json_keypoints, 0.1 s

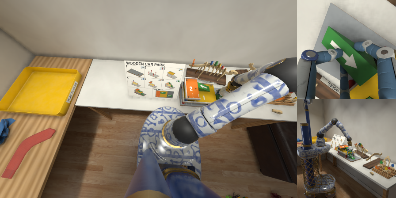R 363 -404 56, -1 -22 -97, 0 97 -22, 35, tips 0 -17 141, 29 8 145, -29 9 145. Base. Camera -1 155 785, 40 3 -92, 7 -100 0
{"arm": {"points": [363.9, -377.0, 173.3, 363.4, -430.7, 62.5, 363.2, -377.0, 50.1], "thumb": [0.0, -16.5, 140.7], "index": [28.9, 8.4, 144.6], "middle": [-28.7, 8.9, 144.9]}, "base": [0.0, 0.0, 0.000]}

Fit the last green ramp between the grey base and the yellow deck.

{"arm": {"points": [363.4, -376.7, 166.9, 362.8, -423.1, 54.5, 362.7, -384.1, 45.5], "thumb": [0.0, -17.3, 140.8], "index": [2.0, 6.5, 133.6], "middle": [-0.7, 5.6, 132.9]}, "base": [0.0, 0.2, 0.000]}
